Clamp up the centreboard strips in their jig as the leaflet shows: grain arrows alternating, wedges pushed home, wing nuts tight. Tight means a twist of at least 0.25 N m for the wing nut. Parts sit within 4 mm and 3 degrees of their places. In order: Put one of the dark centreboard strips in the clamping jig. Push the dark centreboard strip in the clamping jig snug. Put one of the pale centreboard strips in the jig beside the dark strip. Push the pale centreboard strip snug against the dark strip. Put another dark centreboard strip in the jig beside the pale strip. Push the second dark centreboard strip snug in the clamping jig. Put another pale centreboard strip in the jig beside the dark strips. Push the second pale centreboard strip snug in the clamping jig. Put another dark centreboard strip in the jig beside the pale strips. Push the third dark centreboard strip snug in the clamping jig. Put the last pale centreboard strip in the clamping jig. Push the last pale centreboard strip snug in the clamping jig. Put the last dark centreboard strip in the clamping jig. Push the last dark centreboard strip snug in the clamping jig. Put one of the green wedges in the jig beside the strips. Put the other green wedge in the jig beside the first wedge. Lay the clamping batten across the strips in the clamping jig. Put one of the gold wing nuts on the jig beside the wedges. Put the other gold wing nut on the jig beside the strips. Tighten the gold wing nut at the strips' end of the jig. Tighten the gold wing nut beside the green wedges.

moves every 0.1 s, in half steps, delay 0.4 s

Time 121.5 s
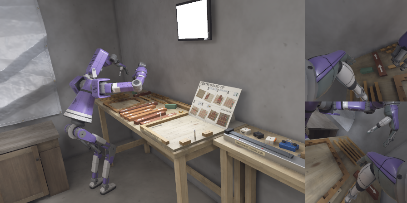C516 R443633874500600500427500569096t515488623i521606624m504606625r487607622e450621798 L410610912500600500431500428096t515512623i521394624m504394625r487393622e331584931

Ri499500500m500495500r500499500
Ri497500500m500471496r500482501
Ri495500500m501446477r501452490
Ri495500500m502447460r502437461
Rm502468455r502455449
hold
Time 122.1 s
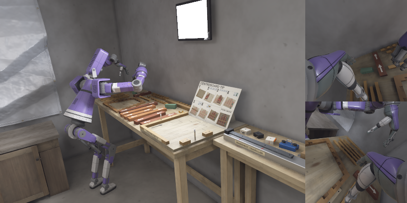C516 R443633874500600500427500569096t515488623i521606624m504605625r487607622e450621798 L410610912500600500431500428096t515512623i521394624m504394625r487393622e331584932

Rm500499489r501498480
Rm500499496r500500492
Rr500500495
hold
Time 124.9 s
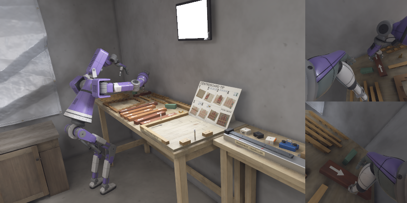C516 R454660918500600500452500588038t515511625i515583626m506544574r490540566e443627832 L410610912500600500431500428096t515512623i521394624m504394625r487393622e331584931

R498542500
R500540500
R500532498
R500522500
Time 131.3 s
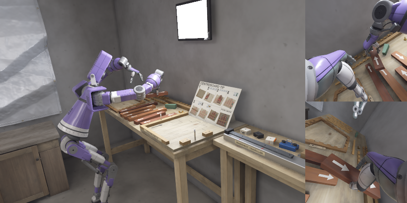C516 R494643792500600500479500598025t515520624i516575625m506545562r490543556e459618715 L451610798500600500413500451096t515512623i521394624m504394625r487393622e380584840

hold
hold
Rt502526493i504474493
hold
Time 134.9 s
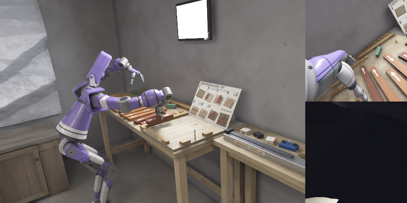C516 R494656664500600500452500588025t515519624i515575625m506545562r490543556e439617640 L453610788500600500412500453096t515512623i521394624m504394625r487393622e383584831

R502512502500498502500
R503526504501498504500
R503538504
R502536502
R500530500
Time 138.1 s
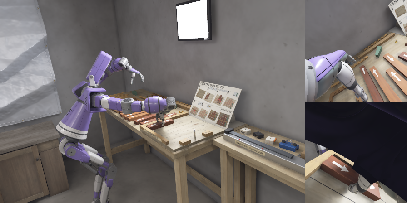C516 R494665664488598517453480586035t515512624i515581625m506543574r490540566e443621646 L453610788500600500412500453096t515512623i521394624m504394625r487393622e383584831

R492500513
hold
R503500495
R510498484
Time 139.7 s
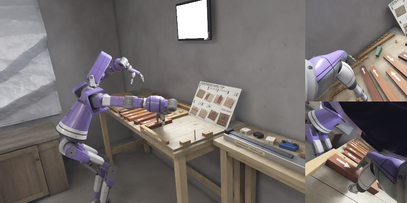C516 R494664663486597522453474584035t515512624i514581625m506543574r490540566e447617650 L453610788500600500412500453096t515512623i521394624m504394625r487393622e383584831

R495452507
R483450521498500498500i500499500
R467462539496500499500
R448480560495500497500e438494432
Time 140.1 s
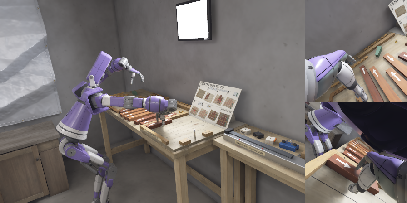C516 R494664663486597521453475584035t515512624i515581625m506543574r490540566e446617650 L453610788500600500412500453096t515512623i521394624m504394625r487393622e383584831

R437492578495502497500e438506436
R431498597495502495500
R432498617493500495500
R437498626493500495500
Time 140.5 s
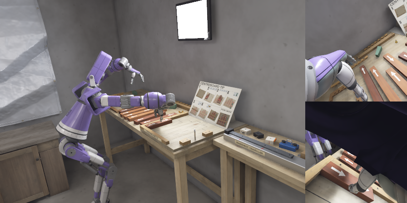C516 R491655667487597519453477585034t515513624i515580625m506543574r490540566e441613643 L453610788500600500412500453096t515512623i521394624m504394625r487393622e383584831

R440500632493502495500
R441500636493502495500
R441500634493500497500
R441500636493500497500e543472544
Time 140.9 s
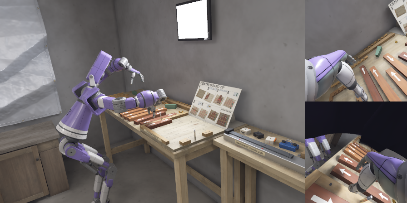C516 R478654686491599514452483586034t515513624i515580625m506543574r490540566e430614633 L453610788500600500412500453096t515512623i521394624m504394625r487393622e383584831

R443500634493500495500e548466554
R443500636493500495500e554460569
R441502636493500495500e556456583
R453510608495502497500e546466578
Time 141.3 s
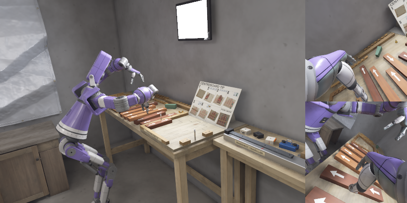C516 R466654713495600508452491587034t515513624i515580625m506543574r490540566e434612636 L453610788500600500412500453096t515512623i521394624m504394625r487393622e383584831

R467518576497502496500e531478558
R483526539
R494530515
R501524504
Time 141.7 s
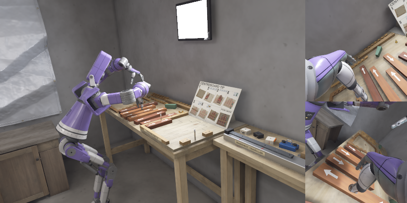C516 R454654739498600502452498588034t515513624i515580625m506543574r490540566e445604650 L453610788500600500412500453096t515512623i521394624m504394625r487393622e383584831

hold
R500502500
hold
R500500500
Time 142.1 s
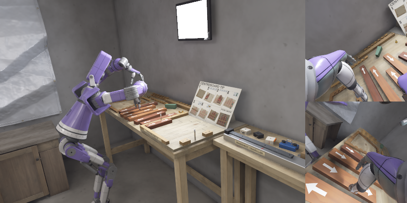C516 R450658750500600500453500588034t515513624i515580625m506543574r490540566e449602658 L453610788500600500412500453096t515512623i521394624m504394625r487393622e383584831

R502512502
R502528502
R500542502498500500500
R500544500
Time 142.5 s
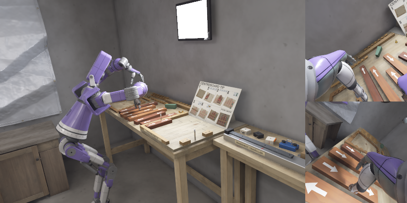C516 R450660750500600500453500588034t515513624i515580625m506543574r490540566e449603658 L453610788500600500412500453096t515512623i521394624m504394625r487393622e383584831

R500536500
R502526500e503504506
R500516500
hold
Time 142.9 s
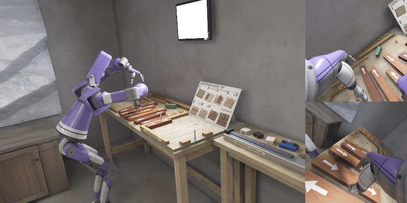C516 R450665750500600500453500588034t515513624i515580625m506543574r490540566e450605659 L453610788500600500412500453096t515512623i521394624m504394625r487393622e383584831

hold
hold
Rt500503500i500496500
Rt500504500i500495500
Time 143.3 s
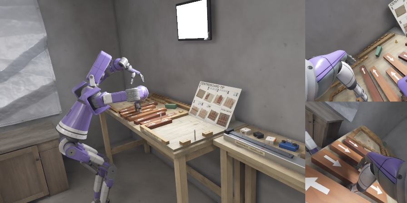C516 R450670750500600500452500588032t515514624i515580625m506543574r490540566e451606660 L453610788500600500412500453096t515512623i521394624m504394625r487393622e383584831

Rt500504500
Rt500499500i500496500
Rt500501500i500499500
Rt501513498i501488498m500500498r500500498
Rt502526495i502478495m500500497r500500497
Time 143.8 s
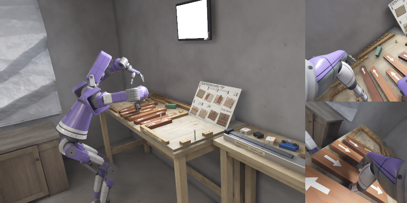C516 R450671750500600500453500588029t515516624i515576625m506543574r490540566e451606660 L453610788500600500412500453096t515512623i521394624m504394625r487393622e383584831

Rt502531492i503472492m500500497
Rm500500497r500500497
Rt503531491i504471491m500500497r500500497
Rm500500497
Rm500500497r500500497
R500490500t503530492m500500497
R500466500t503529492i504471492m500500497r500501497
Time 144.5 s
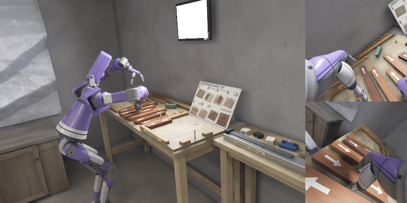C516 R450671750500600500453500588025t515518624i515574625m506543570r490540562e451606660 L453610788500600500412500453096t515512623i521394624m504394625r487393622e383584831

R500434500t502528492i503472492m500500497
R500400500t502527493i503473493r500501498e489464494
R500384498t502526493i503474493m500501498r500501499e488456498
R503396495500504500500t502525494i504475494r500501499e489470494
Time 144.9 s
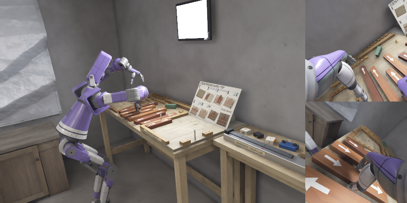C516 R450669750500600500453500588025t515519624i515574625m506544567r490540559e451606660 L453610788500600500412500453096t515512623i521394624m504394625r487393622e383584831

R508420487500512500500t502524494i503476494r500501499e488488484
R518454471500528502500m500501499r500501499e483510466
R528478456500542500500t502523495i503477494e474524449
R534492443500554500500e465530436
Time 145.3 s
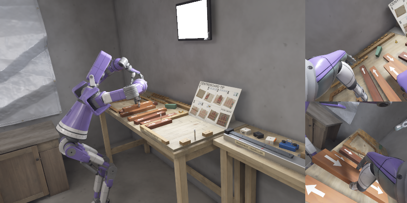C516 R450650750500600500453500588026t515519624i515574625m506544564r490542557e449600658 L453610788500600500412500453096t515512623i521394624m504394625r487393622e383584831

R541496435500564500500e458538431
R543498433500566500500
R543500431500566500500t502525494i503475493
R543498431500566500500
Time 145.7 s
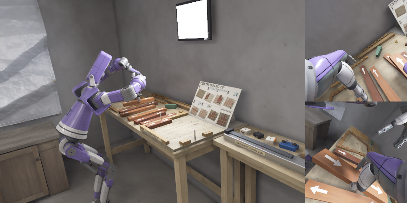C516 R454641743500600500473500596026t515518624i515574625m506545563r490543556e445601652 L453610788500600500412500453096t515512623i521394624m504394625r487393622e383584831

R541498433500566500500
R543500431498568500500t502527493i502474492
R543500431498568500500i502473492
R543498431500566500500
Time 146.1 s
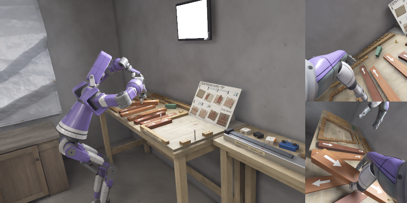C516 R463641729500600500520500598026t515518624i516574625m506545563r490543556e436608639 L453610788500600500412500453096t515512623i521394624m504394625r487393622e383584831

R541498433500564500500
R543498431500566500500i504474493
R543498433498568500500t502526493i504475493
R541500435498566500500
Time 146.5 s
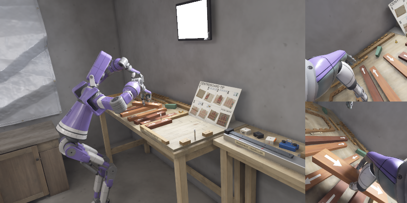C516 R472641715500600500562500578026t515518624i514574625m506545563r490543556e428613631 L453610788500600500412500453096t515512623i521394624m504394625r487393622e383584831

R543500433498566500500
R543498431500566500500
R541498433500566500500
R543500433498566500500
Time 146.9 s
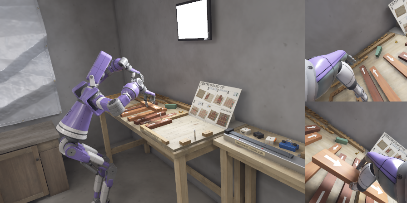C516 R480641701499600501591500541026t515518624i515574625m506545563r490543556e424616628 L453610788500600500412500453096t515512623i521394624m504394625r487393622e383584831

R545500433498566500500
R543500433498566500500
R543498433498568500500
R543500433498568500500
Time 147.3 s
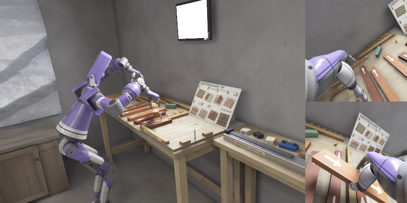C516 R489641687500600501600501495026t515518624i515574625m506545563r490543556e424616628 L453610788500600500412500453096t515512623i521394624m504394625r487393622e383584831

R543500433498566500500
R543500433498566500500
R538504440498560500500
R530518455498546500500
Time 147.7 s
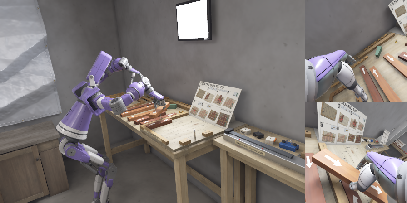C516 R498641673500600501587501450026t515518624i515574625m506545563r490543556e427615630 L453610788500600500412500453096t515512623i521394624m504394625r487393622e383584831

R518536473500528500500
R510554486500514500500
R505562493
R502556500
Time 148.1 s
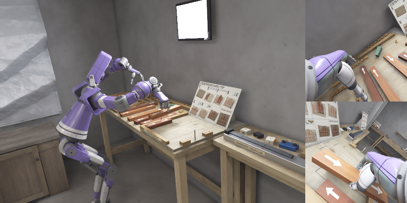C516 R506642660500600501557501418026t515518624i515574625m506545562r490543556e433613635 L453610788500600500412500453096t515512623i521394624m504394625r487393622e383584831

R500540502
R498520502
hold
hold
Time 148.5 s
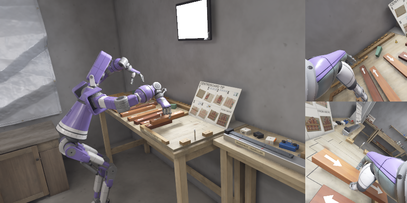C516 R508653657500600501549501413026t515518624i515574625m506545562r490543556e434614636 L453610788500600500412500453096t515512623i521394624m504394625r487393622e383584831

R498512500498502500500
R496528499
R496538501
R498536500e500500498
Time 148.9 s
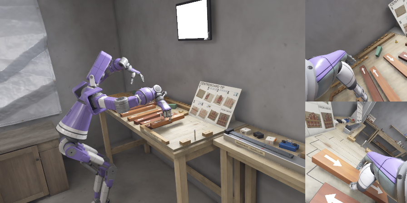C516 R508657657500600501549501413026t515518624i515574625m506545562r490543556e434615635 L453610788500600500412500453096t515512623i521394624m504394625r487393622e383584831

R500528500e502498500
R500520500
R495510497
R491504495
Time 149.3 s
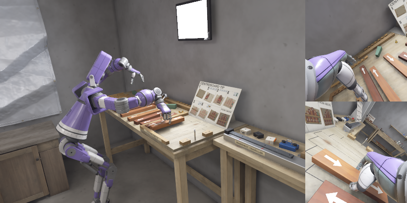C516 R507662657500600500548500412026t515518624i515574625m506545562r490543556e433616635 L453610788500600500412500453096t515512623i521394624m504394625r487393622e383584831

hold
hold
hold
Rt500513498i501486498
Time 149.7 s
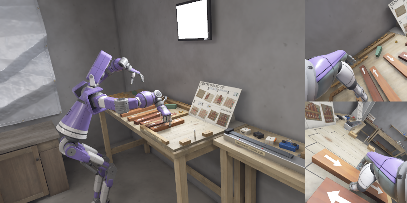C516 R507666657500600500548500412026t515518624i515574625m506545562r490543556e433616635 L453610788500600500412500453096t515512623i521394624m504394625r487393622e383584831

Rt501500500i500499500
Rt500499500i500501500
Rt500499500i500501500
Rt500498500i500502500
Rt500498500i500502500
Rt500494500i500506500m500499504r500499504
R500500500t500496500i500504500m500498507r500497506
Rt500498500m500499508r500498508
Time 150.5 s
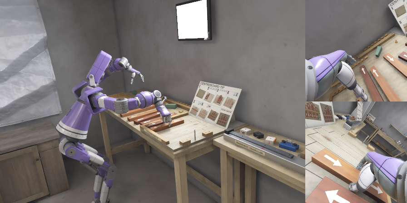C516 R506666657500600500548500412030t515516624i515577626m506545562r490543556e432616634 L453610788500600500412500453096t515512623i521394624m504394625r487393622e383584831

Rm500499507
R500498498507500503500m500500505r500500504
R501492496518500510500
R503488493526500514500r500500502
R503486493529500516500
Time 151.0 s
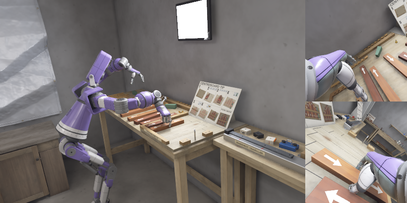C516 R506666657500600500548500412035t515512624i515581626m506544569r490540561e432616634 L453610788500600500412500453096t515512623i521394624m504394625r487393622e383584831

R498490502524500513500
R492494515
R487498522503500504500
R487500522i500499500
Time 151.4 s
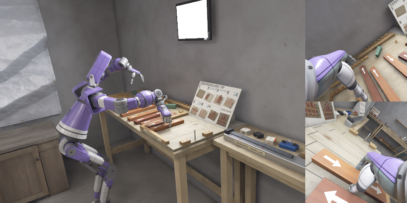C516 R506665656494599510548512413035t515512624i515581626m506543574r490540565e432616634 L453610788500600500412500453096t515512623i521394624m504394625r487393622e383584831

R488502518i500498500
R490502516
R494500511i500498500
Ri500498500
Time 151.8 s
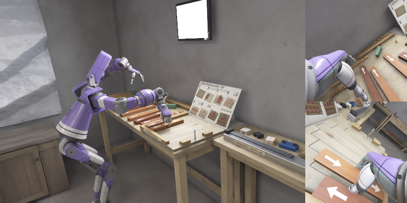C516 R505663659488597521547524415036t515512624i515583626m506543574r490540566e432616634 L453610788500600500412500453096t515512623i521394624m504394625r487393622e383584831

Ri500496500
hold
hold
R498468500t500498500i501499500
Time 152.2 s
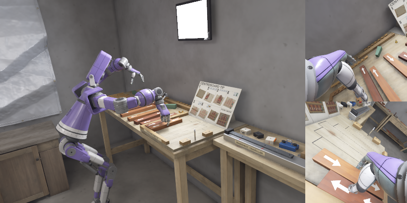C516 R503664662488597520547524415036t515512624i515583625m506543574r490540566e432616634 L453610788500600500412500453096t515512623i521394624m504394625r487393622e383584831

R498434502
R499410504500494498500
R499406506500486498500i500501500
R498436514500464498500
R496470527499442496500
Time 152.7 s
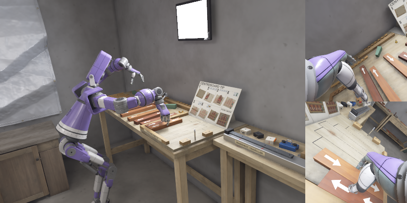C516 R503662662488597520546524415036t515512624i515583626m506543574r490540566e432615634 L453610788500600500412500453096t515512623i521394624m504394625r487393622e383584831

R493492535497422494500
R492498542497412492500
R490500544499408492500
R490500544499408492500
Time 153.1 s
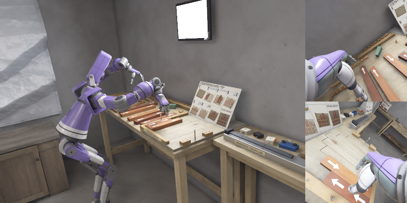C516 R502645664487597519557523421037t515510624i515582626m506543574r490540566e433613635 L453610788500600500412500453096t515512623i521394624m504394625r487393622e383584831

R490500542499408492500
R490500542499408492500
R490502542499408494500
R490500542501408494500
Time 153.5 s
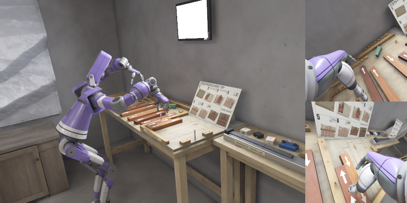C516 R501644671483598508592519466037t515510624i515583626m506543574r490540566e429614632 L453610788500600500412500453096t515512623i521394624m504394625r487393622e383584831

R490500542505406495500
R490500540508408497500
R490500542508406497500e523490517 Le500500498
R490502540508406499500e532484528
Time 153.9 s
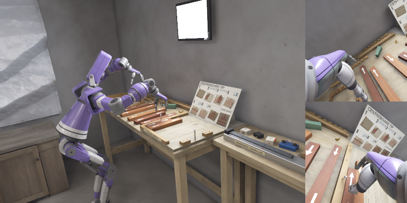C516 R499644679487599496595514528037t515510624i515583626m506543574r490540566e426615630 L453610788500600500412500453096t515512623i521394624m504394625r487393622e383584831

R492498540508406497500
R489502538508410499500
R490502540508410499500
R491502538508410499500
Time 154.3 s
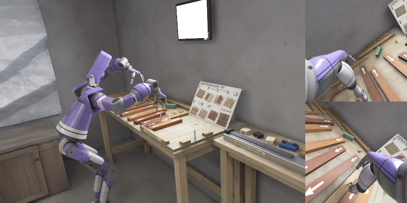C516 R497644688493600493558509581037t515510624i515583626m506543574r490540566e429615632 L453610788500600500412500453096t515512623i521394624m504394625r487393622e383584831

R493512533506424497500
R494526525504440497500e530494542
R496552515502464500500
R499570506502484500500
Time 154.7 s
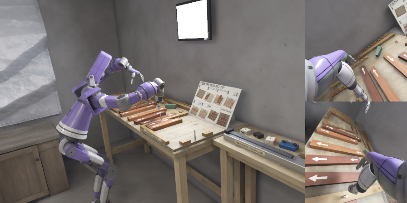C516 R495644696498600497496503600037t515510624i515583626m506543574r490540566e438612640 L453610788500600500412500453096t515512623i521394624m504394625r487393622e383584831

R500568500500496500500
R500552500
R500526500
R500510500
